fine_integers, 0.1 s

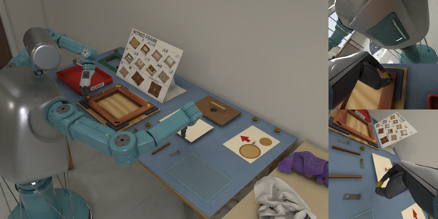R 524 -500 80, 3 2 -100, 67 74 3, 9, tips 16 30 124, 16 64 125, 7 45 63. L 396 75 56, 0 0 -100, 71 70 0, 10, tips 16 -30 124, 15 -63 125, 7 -45 63. Base. Camera -271 -1218 973, 56 59 -58, 73 -69 0
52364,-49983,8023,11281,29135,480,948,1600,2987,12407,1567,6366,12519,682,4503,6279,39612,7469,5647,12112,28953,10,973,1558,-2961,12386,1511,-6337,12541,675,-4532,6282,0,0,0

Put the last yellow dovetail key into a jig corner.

50044,-44090,8023,7279,30508,565,0,1728,4175,12101,1726,5196,12187,682,4506,6270,39626,7477,5661,12103,28950,9,0,1696,-4177,12072,1734,-5087,12158,672,-4546,6292,8,-10,0
